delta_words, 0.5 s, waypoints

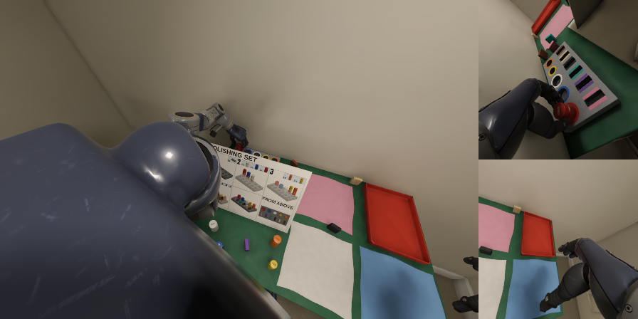R 484 428 0, 0 100 0, 79 0 62, 96, tips 15 -12 123, 21 106 124, 4 106 125, -13 107 122, -28 104 102. L -2 674 626, 6 99 13, -93 1 38, 25, tips 15 -27 124, 23 -68 126, 7 -65 125, -10 -43 56, -22 -42 51. Base. Head 52 52. Camera 738, 0 79 61, 100 0 0

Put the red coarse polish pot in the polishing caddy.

R right 0 tipaway 0 L right 1 down 4 close 15t502478493i498515496m500509497r500500500l501501501 B500500500
